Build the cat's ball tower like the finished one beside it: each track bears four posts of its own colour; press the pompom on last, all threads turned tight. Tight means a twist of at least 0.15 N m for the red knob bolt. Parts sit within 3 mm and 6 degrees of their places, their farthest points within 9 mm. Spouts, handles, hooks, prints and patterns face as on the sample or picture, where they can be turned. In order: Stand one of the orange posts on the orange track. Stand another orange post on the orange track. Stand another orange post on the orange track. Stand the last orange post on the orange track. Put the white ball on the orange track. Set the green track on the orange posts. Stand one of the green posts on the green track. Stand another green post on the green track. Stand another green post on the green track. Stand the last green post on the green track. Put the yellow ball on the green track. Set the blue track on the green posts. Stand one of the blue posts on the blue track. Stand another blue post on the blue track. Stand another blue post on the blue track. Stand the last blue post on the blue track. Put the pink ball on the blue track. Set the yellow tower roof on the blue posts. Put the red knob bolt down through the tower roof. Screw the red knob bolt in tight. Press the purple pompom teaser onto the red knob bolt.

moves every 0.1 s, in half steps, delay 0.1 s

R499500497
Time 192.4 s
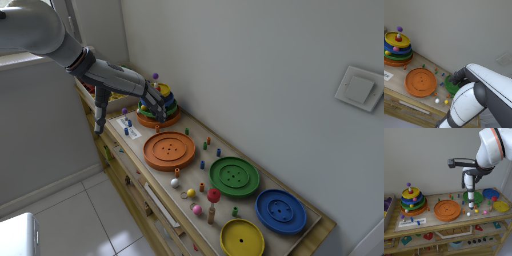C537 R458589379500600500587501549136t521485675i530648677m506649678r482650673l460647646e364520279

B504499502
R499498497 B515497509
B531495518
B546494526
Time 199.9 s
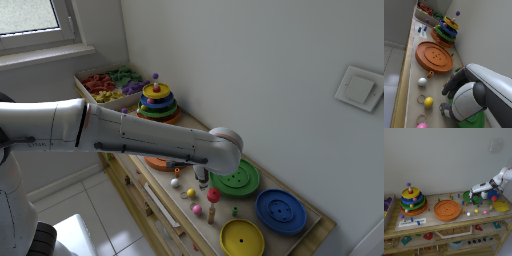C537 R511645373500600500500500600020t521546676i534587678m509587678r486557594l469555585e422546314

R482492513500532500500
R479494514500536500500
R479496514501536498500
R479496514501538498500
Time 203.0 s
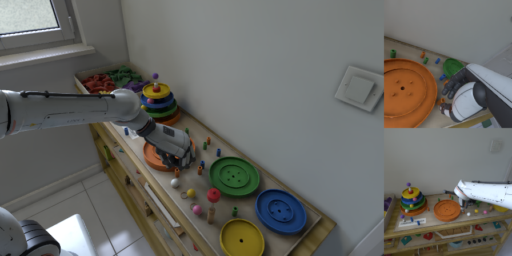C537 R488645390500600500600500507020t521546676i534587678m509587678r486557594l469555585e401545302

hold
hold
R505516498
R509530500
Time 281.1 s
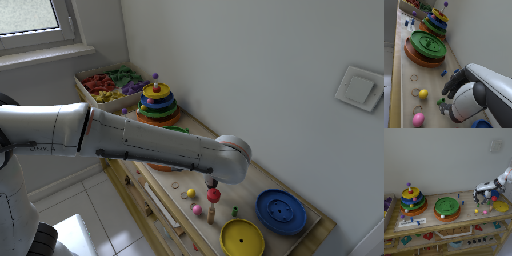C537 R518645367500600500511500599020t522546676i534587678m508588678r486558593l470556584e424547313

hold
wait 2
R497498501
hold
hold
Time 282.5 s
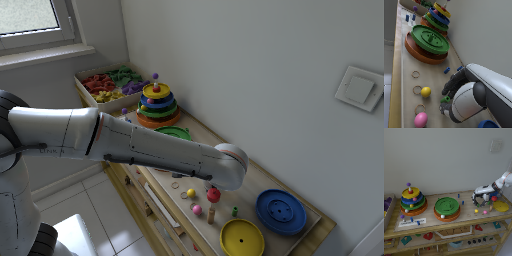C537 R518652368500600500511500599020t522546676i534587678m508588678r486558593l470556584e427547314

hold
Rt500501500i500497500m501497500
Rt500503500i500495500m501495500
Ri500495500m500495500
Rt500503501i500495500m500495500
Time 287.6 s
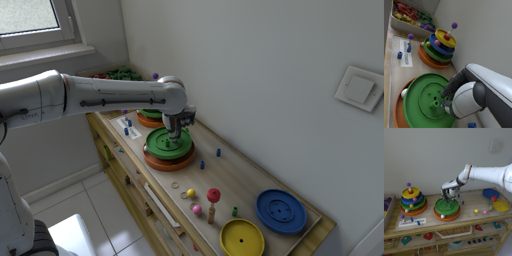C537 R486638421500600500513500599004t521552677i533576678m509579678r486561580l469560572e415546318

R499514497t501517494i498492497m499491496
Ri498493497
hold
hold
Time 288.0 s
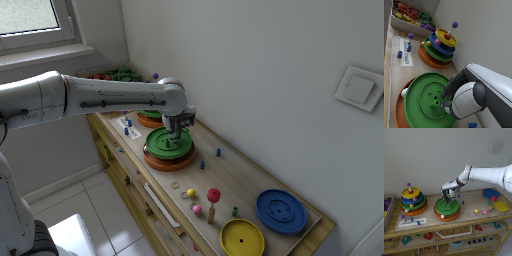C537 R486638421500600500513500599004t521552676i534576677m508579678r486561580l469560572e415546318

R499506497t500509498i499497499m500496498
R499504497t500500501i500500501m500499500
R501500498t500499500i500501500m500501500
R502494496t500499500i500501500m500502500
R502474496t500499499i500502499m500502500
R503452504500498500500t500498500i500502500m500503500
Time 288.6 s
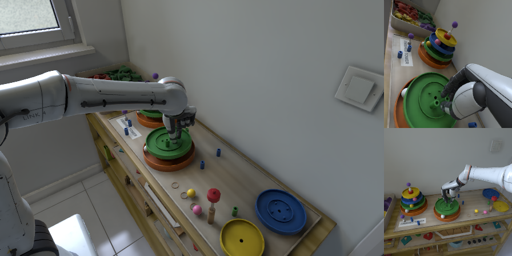C537 R486636421500600500513500599009t521549677i534578678m508581678r486561580l469560572e415546318

R509444521500488500500t500494500i500509500m500506500r500500504l501497503
R517452541500476500500t500496500r500499506l500498504
R523474558500468500500t500499500r500495507l501498508
R527490564500464500500r500498507l500499505
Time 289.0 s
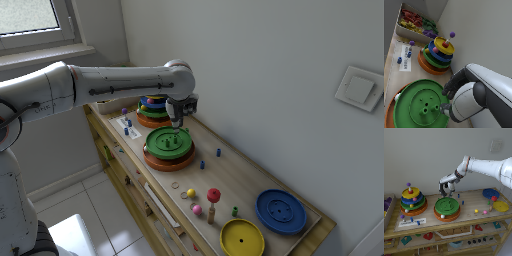C537 R489627427501600500501500600020t521545677i534587678m508586678r486560585l469557576e418546322

R527502569500462500500r500499507
R526510566502464501500l501500502
R525522563502464501500r500500503l501500502
R523534555502464501500l501500502
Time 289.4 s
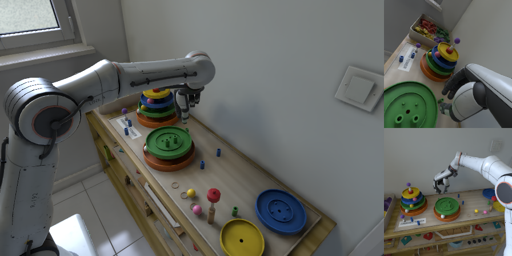C537 R495629443500600499470501595020t521546677i534587678m508587678r486557593l470556582e437556341

R517552541502466501500r500500501l500500502
R512562524502470501500l500500502
R506560510502482501500l500499502
R501550503l501499501
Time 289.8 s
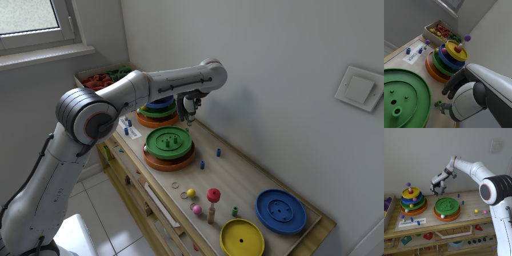C537 R498641450500600499450500587020t521546677i534587678m508587678r486557594l469556584e447567351

R499528497
hold
hold
hold
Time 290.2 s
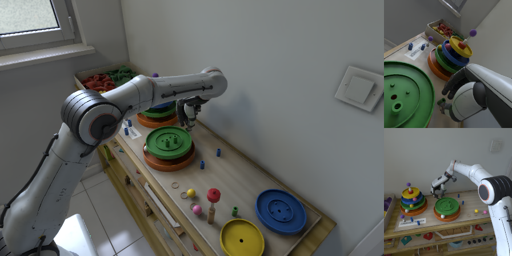C537 R498645450500600500450500587020t521546677i534587678m508587678r486557594l470555584e447567351

R499514502
R498528504
R498534504
R498524499
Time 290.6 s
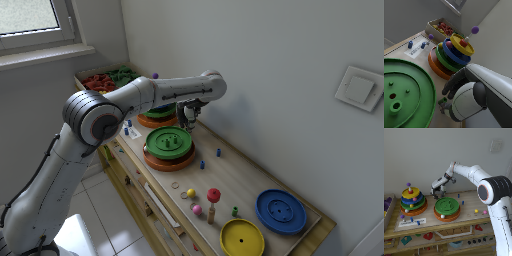C537 R498650451500600500450500587020t521546677i534587678m508587678r486557594l470555584e448568352

R499514497
hold
hold
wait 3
R499496497
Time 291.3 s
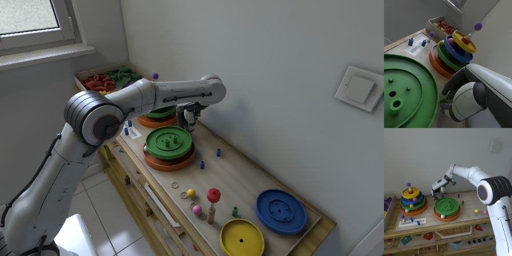C537 R498652451500600500450500587020t521546677i534587678m508587678r486557594l470555584e448568352

hold
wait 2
Rt500506500i500495500m500495500
hold
Rt500506500i500495500m500495500
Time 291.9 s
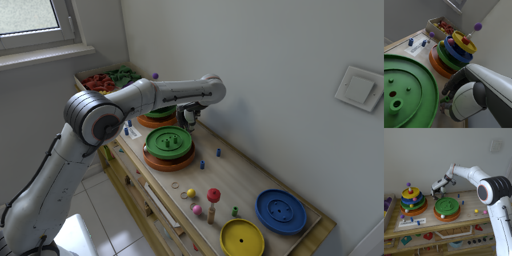C537 R498652451500600500450500587017t521547677i534586678m508586678r486557594l470555584e448568352

Rt500505500i500495500m500495500
Rt500505500i500495500m500495500
Rt500502499i499499499m500499499
R499498497t501508497i499498499m500497498r500500498l500500499
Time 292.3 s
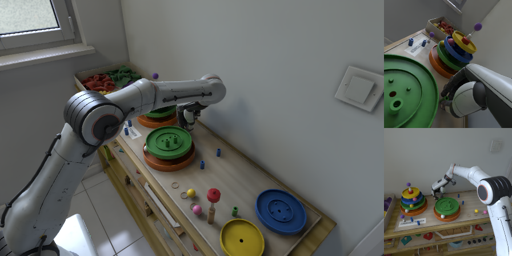C537 R498652451500600500450500587006t521552678i534580678m509580679r486557594l470555584e448568352

Rt502515495i498495498m500495497r500500496l500500496
Rt502519493i498491497m500492496r500500496l501501496
Rt501517494r500500496l501501496
Rr500500496l501501496
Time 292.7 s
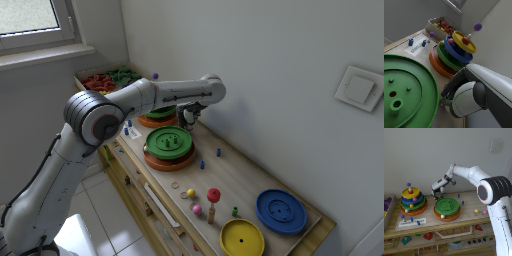C537 R498652451500600500450500587004t522555676i534581678m509580678r486557590l470556581e448568352

Rr500500496
Rr500501496l500501497
Rr500501496l500501497
hold
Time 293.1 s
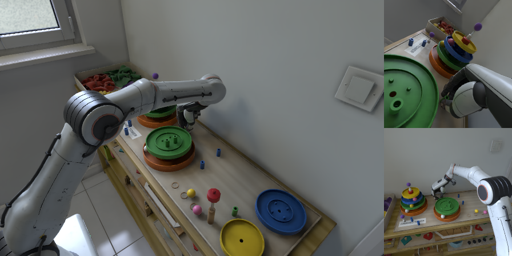C537 R498652451500600500450500587004t522555676i534581678m509580678r486557585l470557577e448568352

R499484497r499501497l500501497
R499462497
R497434496501502498500r499502498l500501498
R495414493500504500500
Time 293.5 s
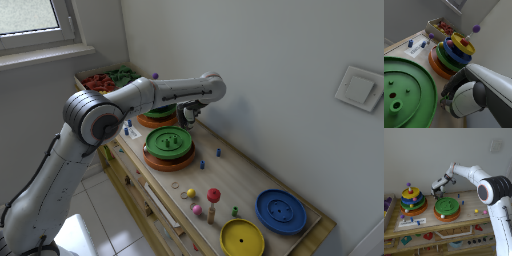C537 R498646451500600500451500587004t522555676i534581678m509580678r486559581l469558573e446566351

R484412483500514500500
R475422466500528500500r500502499
R458444451500534500500
R448466440500536500500
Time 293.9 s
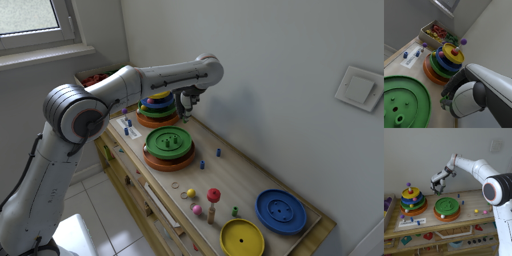C537 R494629446500600500464500593004t522555676i534581678m509580678r486561580l469559572e436556341

R442484435500538500500
R441494432500538500500
R442500430499536502500
R442508430497536501500
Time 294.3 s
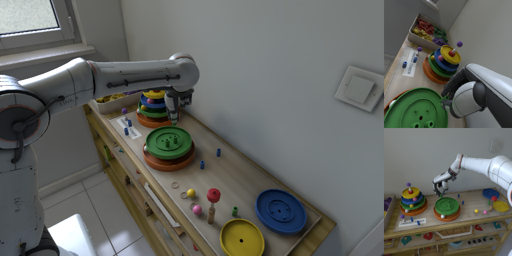C537 R482627432500600501492499600004t522555676i534581678m509580678r486561580l469559572e417546322

R453518443498532499500
R469530465498520499500
R484532483497510501500
hold
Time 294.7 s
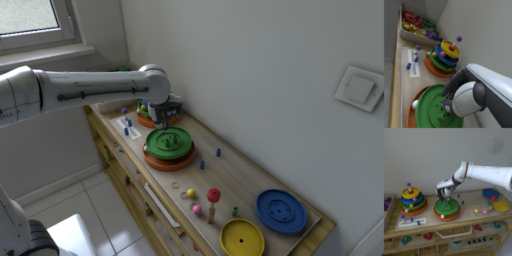C537 R473632422500600500512500599004t522555676i534581678m509580678r486561580l469559572e408545312

R499502497500500500500
hold
hold
R503504499
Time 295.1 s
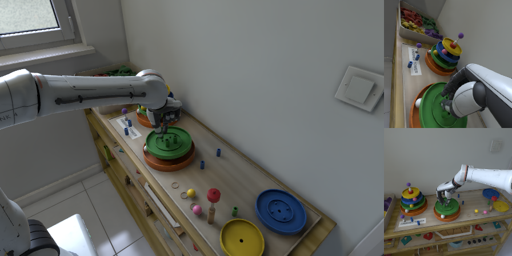C537 R473633422500600500513500599004t522555676i534581678m509580678r486561580l469559572e408545312

R503510499
R504514497t500515495i498490497m499491496
R502514496
R500516496
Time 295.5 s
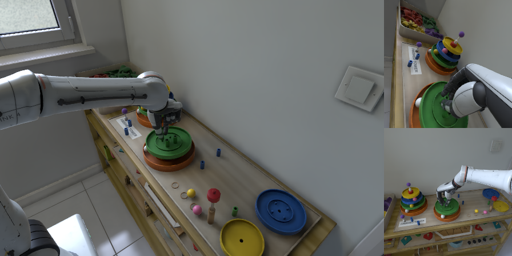C537 R473635422500600500513500599004t521555676i534581678m508580678r486561580l469559572e408545313

R500516496
R500516496
R500516496
hold
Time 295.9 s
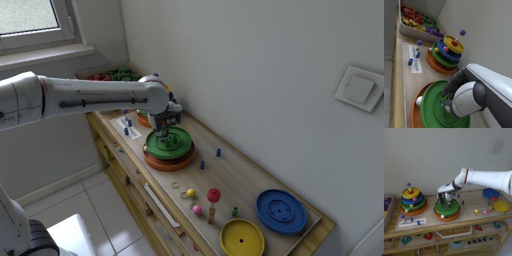C537 R473638422500600501513499599004t521555676i534580678m508580677r486561580l469559572e409545313

hold
R501506498t501512497i499494498m500494498
R500504500t500504499i500498499m500498499
R499500502t500499500i500501500m500501500
